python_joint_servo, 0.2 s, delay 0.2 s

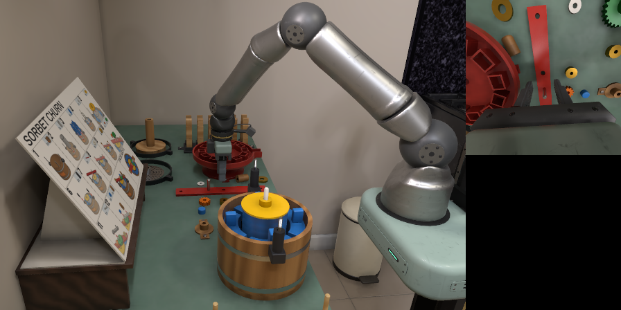R joints 24 47 -22 97 25 41 -58, 457 -356 67, 0 0 -100, 2 100 0, 44. Torso joints 534. Base. Camera 596 734 632, -14 -90 -41, -99 14 3
arm.servo_j([0.424, 0.821, -0.391, 1.687, 0.433, 0.719, -1.018])
arm.gripper.move(0.044)
torso.move(0.534)
base.move(0.000, 0.000, 0.000)

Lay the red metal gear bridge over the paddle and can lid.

arm.servo_j([0.458, 0.911, -0.345, 1.672, 0.461, 0.637, -1.038])
